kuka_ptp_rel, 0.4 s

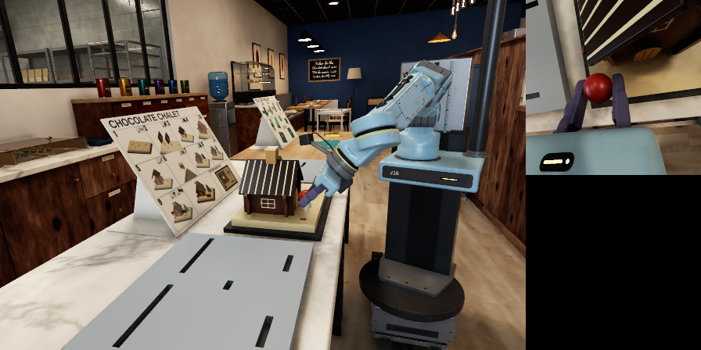R joints -15 70 -29 47 -36 65 -112, 806 -69 899, 24 -66 -72, -94 -35 0, 32. Torso joints 505. Base. Camera 1379 256 1132, -76 -59 -27, -60 80 -5

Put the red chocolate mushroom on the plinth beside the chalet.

PTP_REL {A1 0.41, A2 0.94, A3 0.11, A4 -1.82, A5 -0.04, A6 0.97, A7 -0.57}
GRIP(30.1)
